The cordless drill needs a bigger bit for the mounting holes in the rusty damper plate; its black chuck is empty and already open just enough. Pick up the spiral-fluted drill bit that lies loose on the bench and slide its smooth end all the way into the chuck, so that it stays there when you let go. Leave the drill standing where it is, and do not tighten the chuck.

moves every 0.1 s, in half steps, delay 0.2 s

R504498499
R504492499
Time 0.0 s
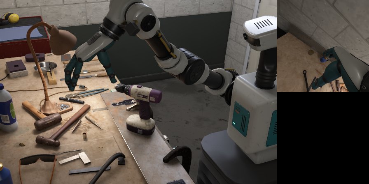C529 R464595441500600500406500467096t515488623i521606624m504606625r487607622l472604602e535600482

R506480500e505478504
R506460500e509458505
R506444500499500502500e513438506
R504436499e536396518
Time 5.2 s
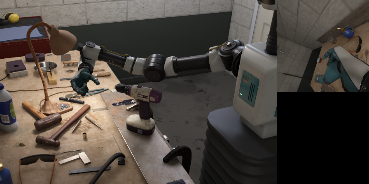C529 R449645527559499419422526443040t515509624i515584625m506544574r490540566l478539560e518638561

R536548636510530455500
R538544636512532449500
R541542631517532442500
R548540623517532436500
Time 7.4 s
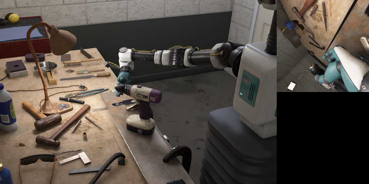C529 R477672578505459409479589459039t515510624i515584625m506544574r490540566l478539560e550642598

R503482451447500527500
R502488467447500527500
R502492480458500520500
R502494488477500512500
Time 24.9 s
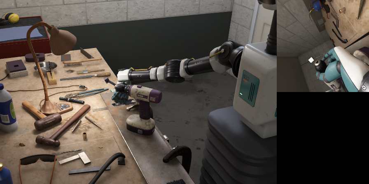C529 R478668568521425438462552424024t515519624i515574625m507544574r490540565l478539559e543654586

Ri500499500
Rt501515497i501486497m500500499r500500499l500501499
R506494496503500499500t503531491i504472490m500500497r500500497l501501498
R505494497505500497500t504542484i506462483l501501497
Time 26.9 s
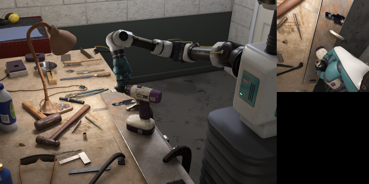C529 R478666568508549413525583550019t515524624i516570625m507545563r490542556l478542551e549635600

Rt505535486i505464484m500500499r500501500l500500499
Rt504532489i504467487
Rt502516497i501485497m500500501
Rt501496503i499507503m500499505r500499502l500499501
Rt500476502i498527501m500499506r500498506l501497503
R504500495t499469499i499533498m500498508r500498508l501497505
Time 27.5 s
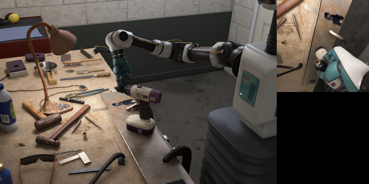C529 R478666568508550414525583550019t515523624i517570625m507545563r490543556l478542551e548636600

Rt500473498i500527496m500499507l500500506
Rt500483496r500500504l500500505
Rr500500502
Rt500496499i500502499r500500502l501500502
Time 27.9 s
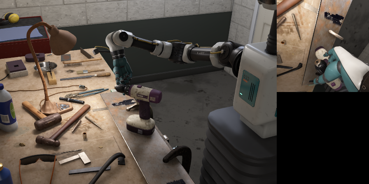C529 R478666568509550414525583550061t515496625i515601625m507543572r490540563l478539555e548636600

hold
hold
hold
hold
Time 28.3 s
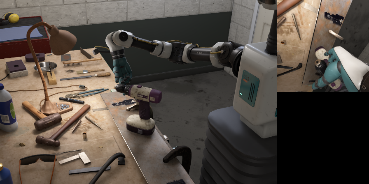C529 R478666568509550414525583550070t515487623i515602625m507543574r490540566l479539559e548637599

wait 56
R500490513495502503500t500512501i500494500
R498482527489502507500t500517500i500489500
R497476547482502511500t500515499
R495478555479500512500t500511493i500489491
R476494541480502517500t501512486i501488483
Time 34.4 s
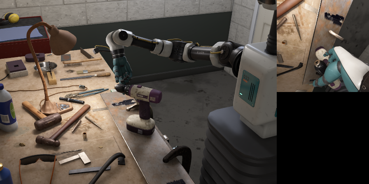C529 R478665570507547412525585547056t515498624i515595626m507543574r490540566l479539559e549634601

R448514510481506519500t501510485i501489484
R414536487478510522500t501511489i501491490
R390548475475514524500t501511495i501490497
R389554460481512519500t501510498i501490499
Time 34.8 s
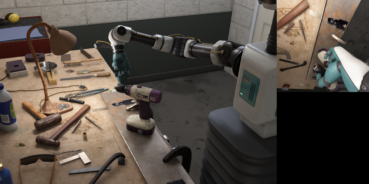C529 R473664578502536407516592536032t516514612i516579611m507543574r490540566l479539559e550632602

R398552444489508513500t501509499i501495500
R412548421503500505500t500504500i500498500
R425540400515492499500t500501499i501494498m500501499r500500498l500500499
R442526382535484497500t500499500i500497500m500501501r500500499l500500501
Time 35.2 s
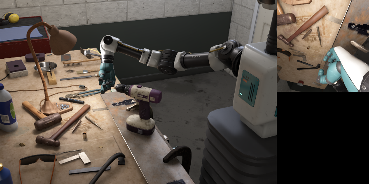C529 R452673573492523403506597523015t517525607i517568608m507543574r490540566l479539559e533643583

R452512377554478496500t500501500r500499500
R460498384567476501500t500506498i501494498m500500499r500500499l501500500
R466484398570476504500t500501500i500499500m499500500r500500501l501500500
R472474413573478509500i500502500
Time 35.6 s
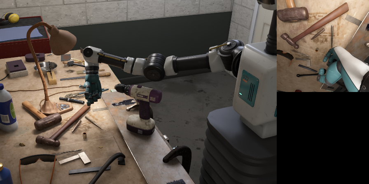C529 R440680554500539408505592539012t517527606i518565607m507544574r490540565l479539560e516637558

R475470422573482513500i499504502m500500501r500500501
R476466425574484518500
R478466426573484520500
R481464424571482521500
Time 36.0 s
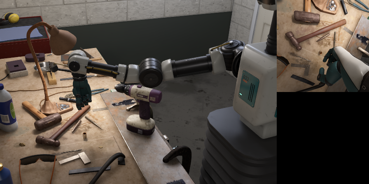C529 R433679538510576435493565575011t517528606i518565607m506544574r490540566l479539560e511633535

R483466423571480521500
R486468432561482518500
R492474447546484513500
R495480469529490507500
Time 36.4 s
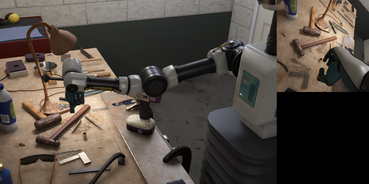C529 R428674526505597477478524595012t517528606i517566608m507544574r490540566l479539560e512632516

hold
hold
hold
hold
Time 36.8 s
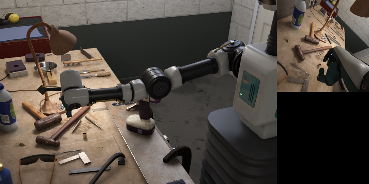C529 R426671520500600500470500595012t517528606i517566608m507544574r490540566l479539560e514628507

hold
hold
R507496498
R509494499
R509494499
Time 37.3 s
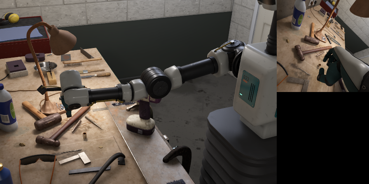C529 R426671520500600500470500595012t517528606i517566608m507544574r490540566l479539560e514629507

hold
hold
hold
hold
